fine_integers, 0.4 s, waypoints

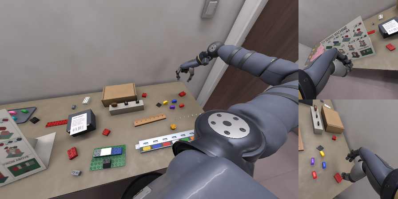R 368 -588 178, 0 0 -100, 96 27 0, 47, tips 15 16 124, 24 77 125, 6 78 125, -10 41 66, -21 39 59. L 397 359 266, 0 0 -100, -100 0 0, 0, tips 15 -41 124, 23 -50 125, 6 -49 125, -10 -41 60, -22 -40 55. Base. Head -42 46. Camera 110 -54 550, 52 -47 -72, -67 -74 0
36836,-58818,17836,-18917,-25065,-65,4658,1501,1589,12440,2378,7740,12545,609,7755,12533,-973,4052,6578,-2140,3943,5904,39684,35939,26591,-22215,22202,-25,0,1500,-4121,12351,2338,-5000,12522,595,-4946,12462,-977,-4108,6018,-2158,-4027,5482,0,0,0,-7340,8001

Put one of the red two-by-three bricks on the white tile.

36698,-63674,12075,-22416,-22059,15,4664,1534,1560,12438,2377,7706,12544,611,7769,12534,-975,4060,6572,-2122,3943,5916,39691,35940,26586,-22217,22200,-21,0,1514,-4350,12273,2337,-4874,12504,610,-4847,12399,-992,-4106,5949,-2066,-4017,5423,-6,1,-1,-7335,8001
